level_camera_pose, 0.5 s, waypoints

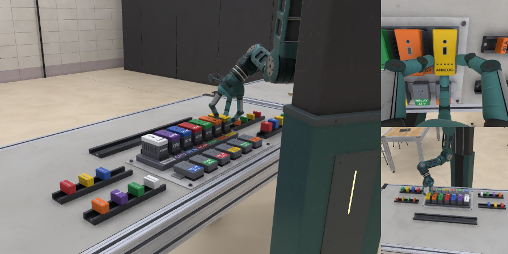R 129 366 1235, -14 98 15, 93 9 34, 36, tips 0 -29 150, 25 15 152, -18 11 149. Base. Camera 1245, 1 31 95, 100 -2 0
R532591559486598515593509534036t500500500i500500500m500500500 B500500500

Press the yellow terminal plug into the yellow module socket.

R529576558486598515593508535058t500492502i507504501m486508503
